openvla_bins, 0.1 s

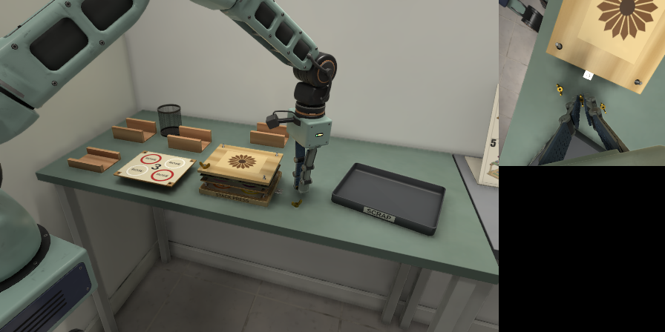R 128 43 812, -2 86 50, -36 -47 80, 11. Base. Camera 478, 1 -86 -51

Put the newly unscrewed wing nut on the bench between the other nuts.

128 130 129 129 129 128 0 128 128 128
